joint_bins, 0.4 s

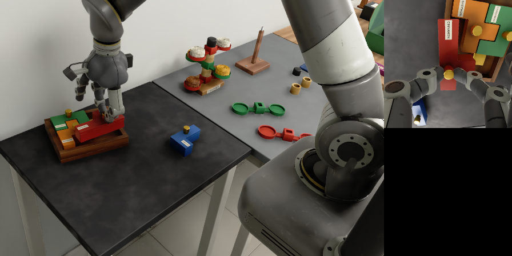R joints -22 30 -5 104 -11 52 10, 580 161 120, 3 0 -100, 99 -15 3, 11, tips 0 -17 175, 30 95 176, 0 17 177, -30 94 177. Torso joints 742. Camera -71 608 706, 50 -61 -61, -70 -70 13

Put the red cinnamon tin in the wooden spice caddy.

123 135 120 122 135 128 147 0 128 128 128 128 128 128 128 128 128 128 128 128 128
